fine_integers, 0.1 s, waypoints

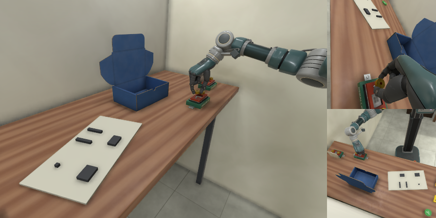R 440 -533 72, -1 0 -100, 82 58 -1, 10, tips 15 29 124, 16 63 125, 6 45 63, -10 43 57, -22 41 51. Base. Camera 346 188 345, 28 -84 -46, -94 -34 5
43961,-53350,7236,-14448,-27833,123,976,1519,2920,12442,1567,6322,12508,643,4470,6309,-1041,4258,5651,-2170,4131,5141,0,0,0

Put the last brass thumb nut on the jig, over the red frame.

43850,-53662,6337,-14481,-27825,199,0,1519,3620,12342,1567,5723,12408,637,4512,6375,-1041,4358,5551,-2129,4128,5139,67,-75,6
